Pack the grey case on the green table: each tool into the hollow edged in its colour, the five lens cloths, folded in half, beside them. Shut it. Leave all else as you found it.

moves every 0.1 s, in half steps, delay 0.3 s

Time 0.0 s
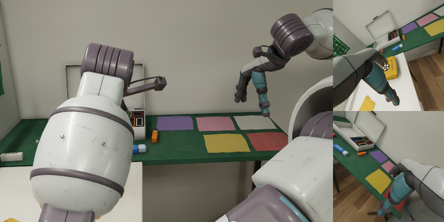C520 R566580492500600500467500594119t521486652i530630654m506630655e682532511 L470585426500600500533500406119t521514652i530370654m506370654e469603315

hold
E510500
E534500
E568500
E601500
E624500
E631500
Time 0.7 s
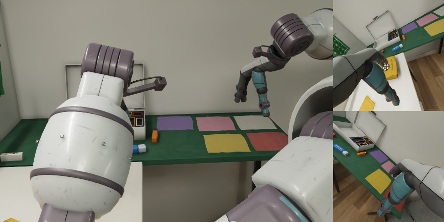C520 R566580492500600500467500594119t521486652i530630654m506630655e682532511 L470585426500600500533500406119t521514652i530370654m506370654e469603315

E621500
E594500
E558500
hold
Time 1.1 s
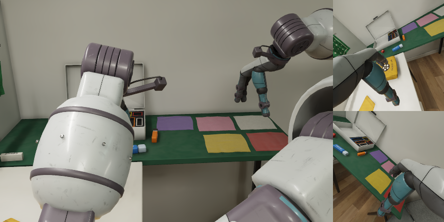C520 R566580492500600500467499594119t521486652i530630654m506630655e682532511 L470585426500600500533500406119t521514652i530370654m506370654e469603315

hold
hold
hold
hold
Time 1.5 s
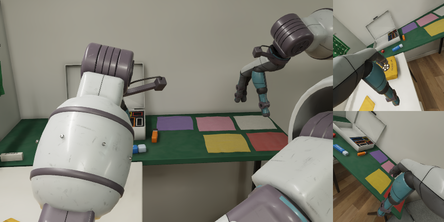C520 R566580492500600500467499594119t521486652i530630654m506630655e682532511 L470585426500600500533500406119t521514652i530370654m506370654e469603315

hold
R500498500 L500498500
R500490500e494526504 L500490500e500492500
R500476500e488544506 L500476500e500480502
R500462500e486542504 L500460500e500466502
R500450498e484526500 L500450500e498454502
R500440498502500500500e482518498 L500440498e494446502
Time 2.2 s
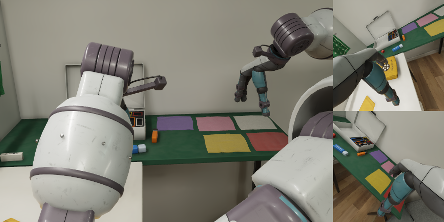C520 R566577492500600500467499594119t521486652i530630654m506630655e681536512 L469582426500600500533500406119t521514652i530370654m506370654e469601315

R500442498e482510496 L500440498502500500500e494446502
R500452500e486502496 L500448500e496454502
R500460502e488498494 L500458502e498460502
R500462502e490494494 L500462502e498460502
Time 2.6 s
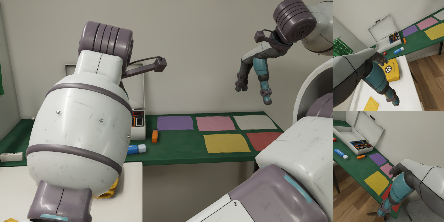C520 R566567491499600501467499594119t521486652i530630654m506630655e678540512 L470572426500600501533500406119t521514652i530370654m506370654e468591316

R500462500e490494494 L500462500e500462502
R500460500e488498492 L500460500e500460502
R500458500e484504490 L500458500e500458502
R500466500e484508490 L500464500e502460500
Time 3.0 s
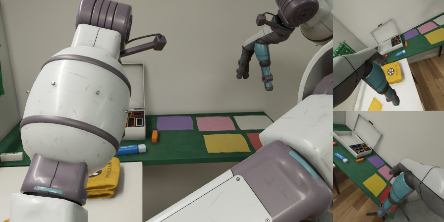C520 R567558492499600501467499594119t521486652i530630654m506630655e676539511 L470563427500600501533501406119t521514652i530370654m506370654e467583316

R498480500498500498500e490504490 L500478500498500500500e506472498
R498494500e496502494
L500500500
hold
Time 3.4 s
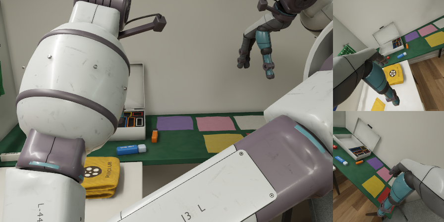C520 R567550492500600501467499594119t521486652i530630654m506630655e673540509 L470555426500600501533501406119t521514652i530370654m506370654e468575316

R500496500
hold
B501501500
B506504502
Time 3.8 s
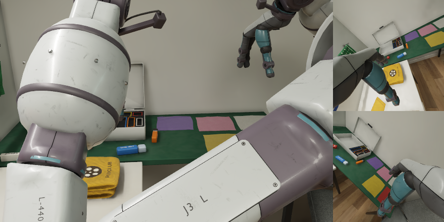C520 R566550492500600500467500595119t521486652i530630654m506630655e673540508 L469555426500600500533500406119t521514652i530370654m506370654e468575316

B515510506
B526518510
B536525513
B544531515
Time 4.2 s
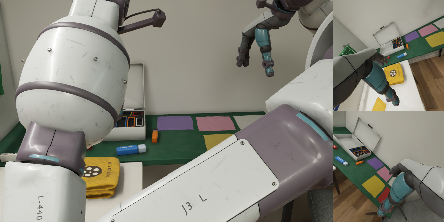C520 R564550492499600501467499594119t521486652i530630654m506630655e669540511 L468554426499600501534501406119t521514652i530370654m506370654e466575316

B549534517
R498500502 B552536518
B552536518
B550535518
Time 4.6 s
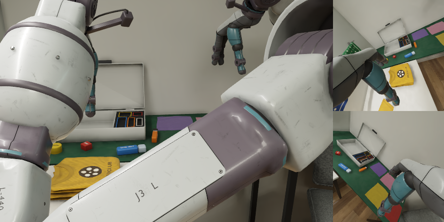C520 R541550502500600500463500593119t521486652i530630654m506630655e646540524 L447555433500600500538500407119t521514652i530370654m506370654e451575322

B546532517
B540528514
B531522511
B521515508
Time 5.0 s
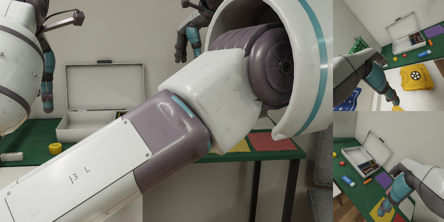C520 R512550513500600500458500591119t521486652i530630654m506630655e616540540 L422555438500600500542500409119t521514652i530370654m506370654e432575328

B510507504
hold
hold
hold
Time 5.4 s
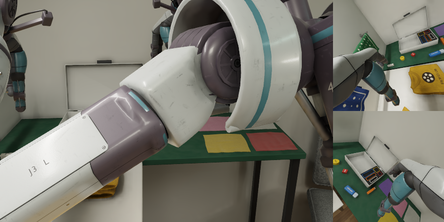C520 R498550517501600500456500590119t521486652i530630654m506630655e602540547 L410556440500600500545500410119t521514652i530370654m506370654e423575330

hold
hold
hold
hold
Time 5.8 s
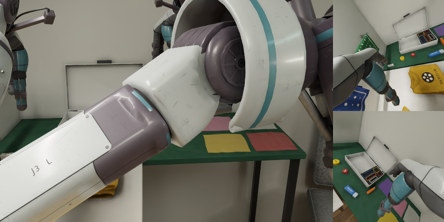C520 R500550516500600500456499590119t521486652i530630654m506630655e603540546 L412555440500600500544500410119t521514652i530370654m506370654e423575330

hold
E496500
E478501
E448503
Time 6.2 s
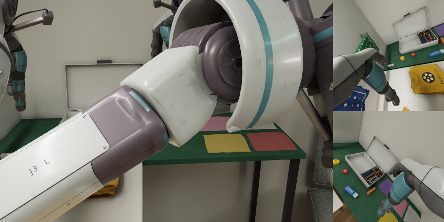C520 R499550517500600500456500590119t521486652i530630654m506630655e603540546 L411555440500600500544500410119t521514652i530370654m506370654e423575330

E413506
E383509
E363510
E358510
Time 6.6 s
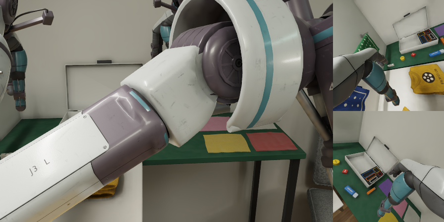C520 R499550517500600500456500590119t521486652i530630654m506630655e603540546 L411555440500600500544500410119t521514652i530370654m506370654e423575330

E368509
E393508
E429505
hold
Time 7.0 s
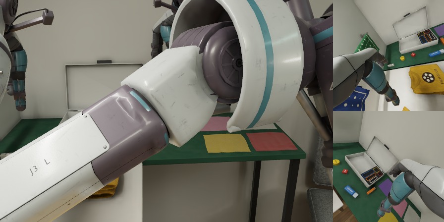C520 R499550517500600500456500590119t521486652i530630654m506630655e603540546 L411555440500600500544500410119t521514652i530370654m506370654e423575330

hold
hold
hold
hold
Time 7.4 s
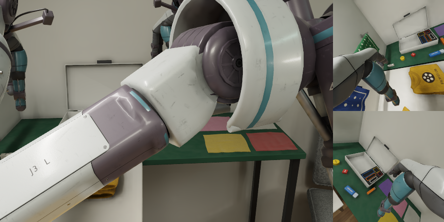C520 R499550517500600500456500590119t521486652i530630654m506630655e603540546 L411555440500600500544500410119t521514652i530370654m506370654e423575330

hold
R507506501500496500500t500501500i500499500m500499500e519494503 L498506509500498500500t500499500i500501500m500501500
R516510500500490500500t500504501i500496501m500496500e537488505 L498514522500496500500t500496501i500504501m500504500
R529518503500484500500t500507501i500493501m500492500e563480506 L496526536500494500500t500493501i500507501m500508500
R536524504500478500500t500509501i500491501m500490500e580478504 L495532546500490500500t500491501i500509501m500510500
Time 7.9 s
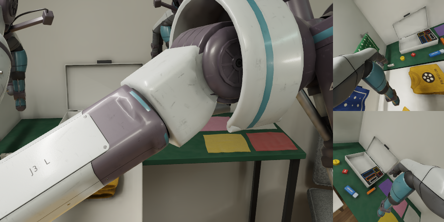C520 R499550516500600500455500589119t521487652i530629654m506630654e604540547 L411555440500600500545500411119t521513652i530371654m506370654e423574330

R543528505499474502500t500510500i500490500m500489500e598478501 L495536553500488500500t500490500i500510500m500511500
R546530505499472502500t500510500i500490500m500489500e598496496 L494540557500488500500t500490500i500510500m500511500
R546530505499472502500t500511500i500490500m500489500e596514492 L494542557502488501500t500489500i500510500m500511500
R546530505497470500500t500511500i500490500m500489500 L491540558502488501500t500489500i500510500m500511500
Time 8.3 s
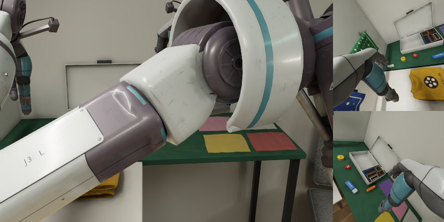C520 R506555517500600501442499582101t522497653i530618655m506619654e619535547 L410561449500600500550500414101t522503653i530382655m506381654e420570331

R544530503497470500500t500511500i500489500m500489500 L492540559502490501500t500489500i500511500m500511500
R546530505499472502500t500511500i500490500m500489500 L492540559502490501500t500497500i500501500m500501500
R544530503499474502500t499500500i500501500m500499500e580536476 L492540556502488501500t500489500i500505500m500503500
R543528505500474500500t500507500i500496500m500498500e572534474 L495538553501488498500t500499500i500502500m500502500
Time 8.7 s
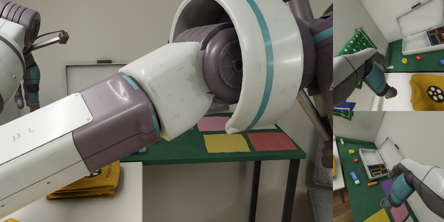C520 R516561518500600500427500568075t522510653i530605655m506605654e637539545 L408570461500600499557500418075t522490653i530395655m506395654e415560334

R536524504500478500500t500499500i500497500m500498500 L494532545501490498500t500497500i500504500m500504500e478456529
R529520503500482500500t500504500m500495500 L493526536503492500500t500495500i500504500m500503500e492522535
R524518502497484500500t500501500m500499500 L494526535503492500500t500501500i500501500m500501500e498564543
R526518501497484500500t500499500m500499500 L493526536502492501500t500501500
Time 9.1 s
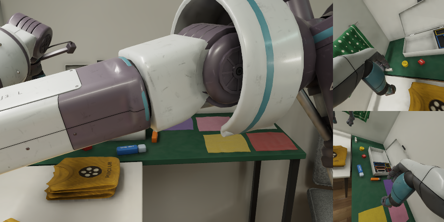C520 R524567519500600501415499553063t521517653i530600655m506600655e652545540 L407577472500600499563499423066t522485653i530398655m506398655e409545339

R534524503500480500500t500502500i500498500m500498500 L495534543499490502500
R543528505500474500500t500506499i500495499 L496538551499488502500
R546532505499472502500t500501500i500499500m500499500 L496542557500488500500
R546530505499472502500t500501500i500500499 L495544556502488501500
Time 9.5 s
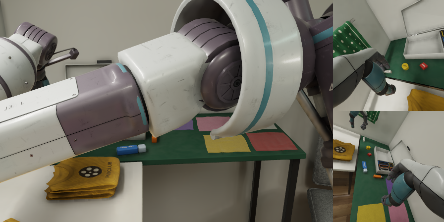C520 R530571519500600501409500542061t521516653i530598655m506598655e662546536 L405583479500600500568500427065t522484653i530400655m506399655e409558349

R544530503500472500500i500501500 L495546553500490503500
R544530503498472499500 L493548552500490503500
R544530503497472500500 L496550551502490501500
R545530506499472502500e554488464 L497552550500490500500
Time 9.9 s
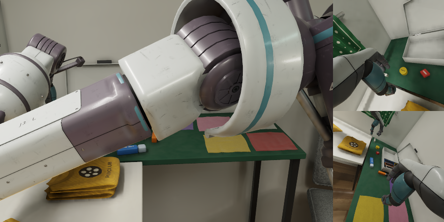C520 R539577520500600501403500523057t521519653i530596654m506596655e676547528 L404592491501600500574500433065t522484653i530400655m506399655e411572363

R543528505500474500500 L497550544499490502500
R539526504500476500500 L498544540500490503500
R530520502498482499500 L497534531502492501500
R520514501498488499500 L499524520
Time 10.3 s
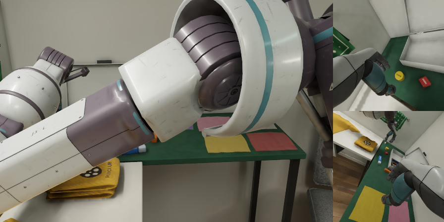C520 R548583521500600501400500503057t521519653i530596654m506596655e687545521 L404603501501600499579499438065t522484653i530400655m506399655e414582374

L498510509
R503502500500498500500
L500500500
hold
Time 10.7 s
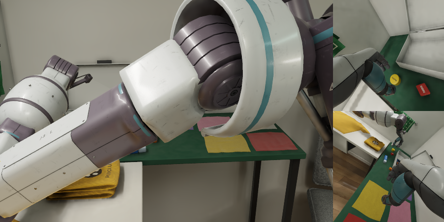C520 R553587521500600500400500493057t521519653i530596654m506596655e691545518 L403608506500600500581500441065t522484653i530400655m506399655e416586379

L500502500
L499506502
L499514502
L497524503
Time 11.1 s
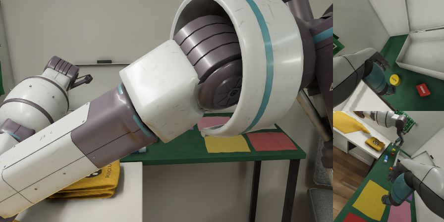C520 R553587521500600500400500493057t521519653i530596654m506596655e691545518 L403608506500600500581500441065t522484653i530400655m506399655e416586379

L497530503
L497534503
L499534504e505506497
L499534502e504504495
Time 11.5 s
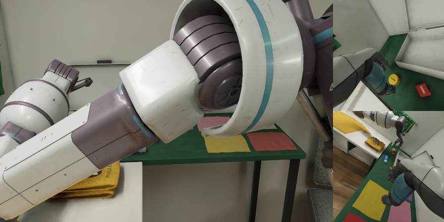C520 R553587521500600500400500493057t521519653i530596654m506596655e691545518 L403612506500600500581500441065t522484653i530400655m506399655e417587379

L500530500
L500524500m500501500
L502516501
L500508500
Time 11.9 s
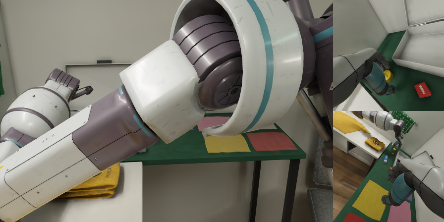C520 R553587521500600500400500493057t521519653i530596654m506596655e691544518 L402620507500600500581500441065t522484653i530400655m506398655e418588378

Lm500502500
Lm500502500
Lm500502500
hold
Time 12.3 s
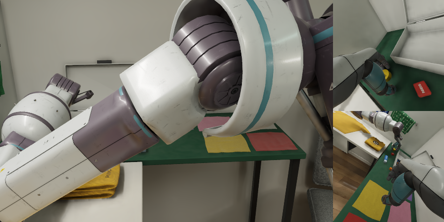C520 R553587521500600500400500493057t521519653i530596654m506596655e691544518 L402621507500600500581500441065t522484653i530400655m506399655e418589377

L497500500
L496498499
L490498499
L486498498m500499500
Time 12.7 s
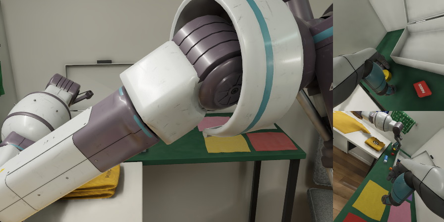C520 R553587521500600500400500493057t521519653i530596654m506596655e691544518 L402621507500600500581500441064t522484653i530400655m506400655e418589377

L484498497
L484496497
L488498498
L493498499
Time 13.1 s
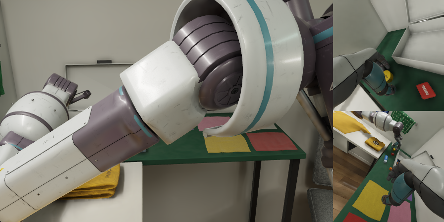C520 R553587521500600500400500493057t521519653i530596654m506596655e691544518 L400621507500600500581500441064t522484653i530400655m506400655e418589377

L496500499
hold
hold
hold
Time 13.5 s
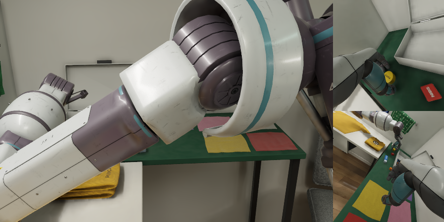C520 R553587521500600500400500493057t521519653i530596654m506596655e691544518 L398621506500600500581500441065t522484653i530400655m506399655e418588376

Lt500497500i500503500m500504500
Lt500495500i500505500m500505500
Li500505500m500505500
Lt500496500i500506500m500505500
Lt500496500i500506500m500505500
Lt500496500i500506500m500505500
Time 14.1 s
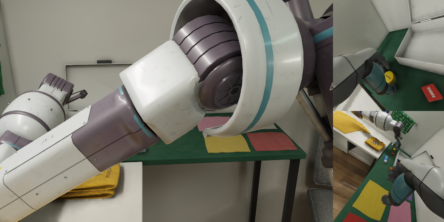C520 R553587521500600500400500493057t521519653i530596654m506596655e691544518 L398621506500600500581500441055t522480653i530404655m506405655e418588376

Lt500496500i500506500m500505500
Lt500496500i500506500m500505500
Lt499496500i500506500m500505500
Lt499496500i500506500m500505500
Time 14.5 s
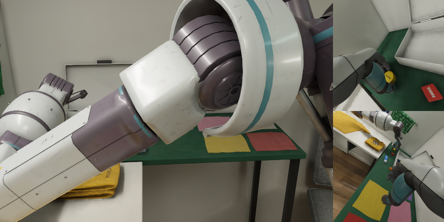C520 R553587521500600500400500493057t521519653i530596654m506596655e691544518 L398621506500600500581500441045t522476653i530411655m506410655e418588376

Lt499500500i500502500m500505500
Lt500501500m500505500
Lm500505500
Lt501495499i500504499m500500499
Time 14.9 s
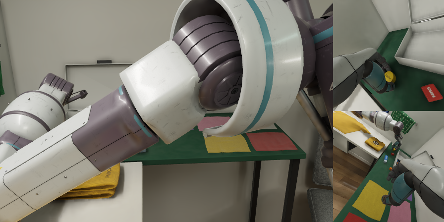C520 R553587521500600500400500493057t521519653i530596654m506596655e691544518 L398621506500600500581500441038t521475654i530416655m506417655e418588376

Lt501490498i500507498m500500499
Lt501490498
Li500506499m500502500
hold
